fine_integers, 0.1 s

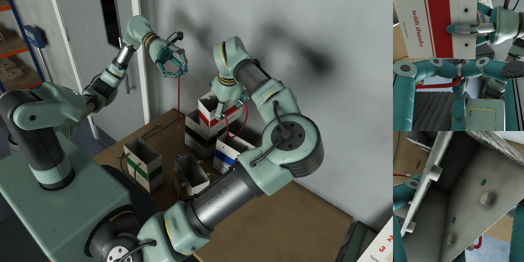R 538 -78 1310, 36 17 -92, -20 -95 -26, 74, tips 0 -52 147, 37 20 146, -36 21 146. L 522 91 1369, 0 -94 -34, 9 -34 94, 6, tips 0 13 132, 10 -5 132, -9 -5 132. Base. Camera -44 -408 1801, 59 44 -68, 64 -76 6
53768,-7832,131021,-28537,3620,-4998,7395,0,-5165,14650,3673,2030,14586,-3586,2051,14583,52171,9056,136934,19191,848,-627,648,0,1264,13228,985,-507,13166,-893,-451,13204,0,0,0

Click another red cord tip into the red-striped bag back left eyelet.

55900,-3557,132023,-28542,901,-6117,5910,0,-4109,14561,3377,1516,14495,-3181,1373,14477,52120,9054,136967,19179,840,-624,691,0,-350,11915,-1317,777,10969,1377,765,11052,5,0,2
